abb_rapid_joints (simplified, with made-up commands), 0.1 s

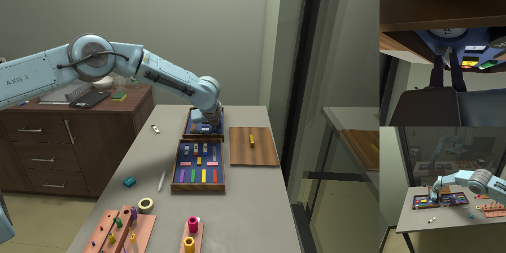R joints 2 77 -23 50 55 44 74, 838 -89 31, 52 20 -83, -63 74 -21, 11. Torso joints 506. Camera 241 -637 486, 56 66 -50, 74 -67 -6
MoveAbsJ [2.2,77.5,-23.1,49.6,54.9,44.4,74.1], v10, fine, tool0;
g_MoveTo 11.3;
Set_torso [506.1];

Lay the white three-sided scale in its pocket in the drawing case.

MoveAbsJ [1.3,78.2,-25.3,47.9,52.6,46.2,77.0], v100, fine, tool0;
g_MoveTo 1.7;
